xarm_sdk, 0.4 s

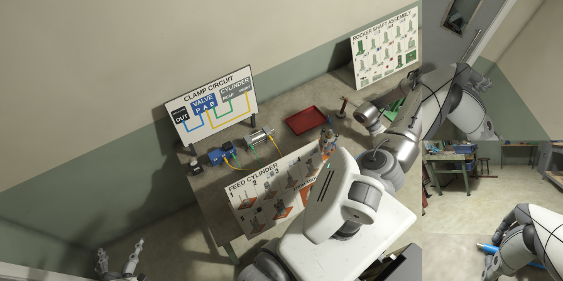R 180 -683 825, -23 -51 -83, -91 41 0, 14, tips 16 30 122, 18 72 123, 7 47 80, -11 44 71. L 390 494 1232, 89 -32 -32, -34 -94 0, 104, tips 9 10 133, 25 -112 135, 6 -113 135, -11 -113 131. Base. Camera 23 256 1990, 54 -20 -82, -57 -81 -17
right.set_servo_cartesian([180.2, -683.1, 825.3, -179.9, -34.2, -114.3])
right.set_gripper_position(111)
right.move_thumb(16.3, 29.7, 122.0)
right.move_index(17.8, 72.1, 123.4)
right.move_middle(6.6, 46.7, 80.1)
right.move_ring(-10.7, 43.9, 70.9)
left.set_servo_cartesian([390.3, 493.8, 1231.6, 179.1, -71.3, -18.9])
left.set_gripper_position(850)
left.move_thumb(8.8, 9.9, 133.1)
left.move_index(24.9, -112.5, 134.8)
left.move_middle(6.5, -112.6, 135.3)
left.move_ring(-11.4, -113.3, 131.3)
base.move(0.0, 0.0, 0.0)

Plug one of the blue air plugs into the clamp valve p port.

right.set_servo_cartesian([179.9, -682.3, 820.3, -179.8, -33.9, -114.0])
right.set_gripper_position(88)
right.move_thumb(16.3, 32.8, 121.2)
right.move_index(18.1, 68.6, 121.9)
right.move_middle(6.6, 46.8, 79.1)
right.move_ring(-10.6, 43.9, 70.3)
left.set_servo_cartesian([390.1, 494.4, 1231.5, 179.2, -71.3, -18.9])
left.move_middle(6.5, -112.5, 135.3)
base.move(0.0, 0.1, 0.0)
